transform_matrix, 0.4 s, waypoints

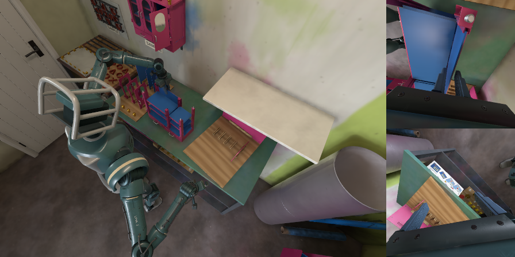R 305 -420 169, 42 0 -91, -85 34 -39, 110. L 533 209 276, 4 -24 -97, 98 19 0, 20. Base. Camera 102 -559 1234, 34 38 -86, 78 -63 3
right matrix: -0.312 -0.854 0.416 0.305 -0.939 0.345 0.003 -0.420 -0.146 -0.390 -0.909 0.169; gripper: 0.110
left matrix: -0.183 0.982 0.044 0.533 0.952 0.188 -0.242 0.209 -0.246 -0.002 -0.969 0.276; gripper: 0.020
base: 0.000 0.000 0.000

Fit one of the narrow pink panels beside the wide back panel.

left matrix: -0.183 0.982 0.044 0.516 0.952 0.188 -0.241 0.236 -0.245 -0.002 -0.969 0.326; gripper: 0.030
